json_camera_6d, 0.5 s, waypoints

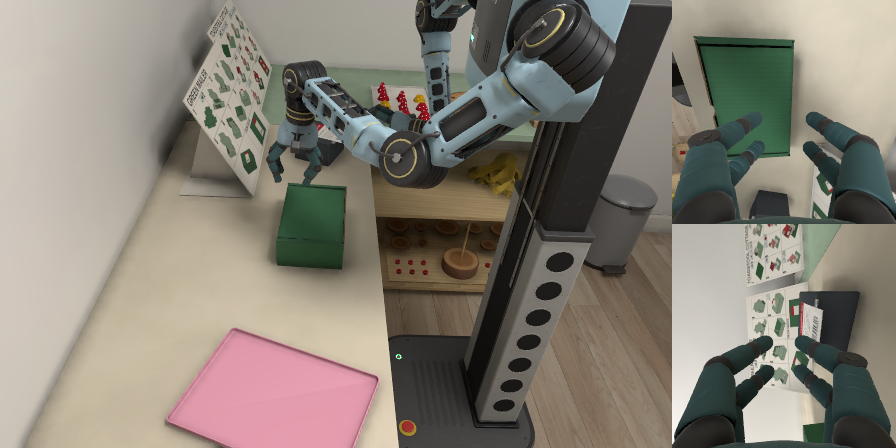R 77 -277 1488, -92 -18 34, 4 83 56, 22, tips 18 -19 131, 19 19 131, -19 19 131, -19 -19 131. L -94 -108 1179, -15 79 59, -99 -14 -6, 44, tips 19 30 130, 19 -30 131, -19 -30 131, -19 30 130. Base. Camera 1558, 5 -80 -60
{"right": {"position": [0.077, -0.277, 1.488], "rotation": [0.382, -0.533, 0.755, 0.044, 0.826, 0.561], "gripper": 0.022, "thumb": [0.018, -0.019, 0.131], "index": [0.019, 0.019, 0.131], "middle": [-0.019, 0.019, 0.131], "ring": [-0.019, -0.019, 0.131]}, "left": {"position": [-0.094, -0.108, 1.179], "rotation": [-0.038, 0.595, -0.803, -0.988, -0.142, -0.059], "gripper": 0.044, "thumb": [0.019, 0.030, 0.130], "index": [0.019, -0.030, 0.131], "middle": [-0.019, -0.030, 0.131], "ring": [-0.019, 0.030, 0.130]}, "base": [0.000, 0.000, 0.000]}

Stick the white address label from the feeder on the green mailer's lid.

{"right": {"position": [0.074, -0.248, 1.521], "rotation": [0.378, -0.545, 0.748, 0.038, 0.817, 0.576], "gripper": 0.022, "thumb": [0.018, -0.019, 0.132], "index": [0.019, 0.019, 0.131], "middle": [-0.019, 0.019, 0.131], "ring": [-0.019, -0.019, 0.131]}, "left": {"position": [-0.094, -0.107, 1.179], "rotation": [-0.038, 0.594, -0.803, -0.988, -0.142, -0.058], "gripper": 0.044, "thumb": [0.019, 0.030, 0.130], "index": [0.019, -0.030, 0.131], "middle": [-0.019, -0.029, 0.131], "ring": [-0.019, 0.030, 0.130]}, "base": [0.000, 0.000, 0.000]}
